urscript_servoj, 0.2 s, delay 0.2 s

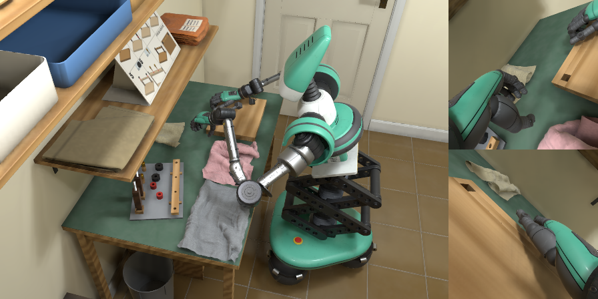R joints 57 68 -46 136 25 -55 55, 559 -159 -2, 37 10 -93, 89 26 38, 0, tips 65 96 80, 23 85 106, 4 84 111, -13 78 105, -32 71 91. L joints 77 49 -40 125 58 -79 29, 562 104 92, 16 -8 -98, -85 50 -18, 42, tips 15 -18 124, 21 -75 126, 4 -75 125, -13 -75 122, -27 -78 109. Torso joints 78. Base. Camera 133 1469 1286, 18 -72 -67, -97 -25 0
servoj([0.9899, 1.1941, -0.8045, 2.3697, 0.4438, -0.9678, 0.9653]) # right
rq_move(255) # right
set_thumb([0.065, 0.096, 0.080]) # right
set_index([0.023, 0.085, 0.106]) # right
set_middle([0.004, 0.084, 0.111]) # right
set_ring([-0.013, 0.078, 0.105]) # right
set_little([-0.032, 0.071, 0.091]) # right
servoj([1.3360, 0.8549, -0.6976, 2.1812, 1.0066, -1.3824, 0.4975]) # left
rq_move(144) # left
set_thumb([0.015, -0.018, 0.124]) # left
set_index([0.021, -0.075, 0.126]) # left
set_middle([0.004, -0.075, 0.125]) # left
set_ring([-0.013, -0.075, 0.122]) # left
set_little([-0.027, -0.078, 0.109]) # left
set_torso([0.078])
set_base([0.000, 0.000, 0.0000])

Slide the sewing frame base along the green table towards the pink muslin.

servoj([0.9239, 1.2525, -0.7947, 2.4830, 0.3770, -0.9873, 1.0563]) # right
set_index([0.024, 0.073, 0.101]) # right
set_ring([-0.013, 0.078, 0.106]) # right
set_little([-0.031, 0.064, 0.090]) # right
servoj([1.3371, 0.8567, -0.6956, 2.1861, 1.0075, -1.3846, 0.5000]) # left
set_thumb([0.016, -0.017, 0.124]) # left
set_index([0.022, -0.074, 0.126]) # left
set_base([0.000, 0.000, 0.0001])
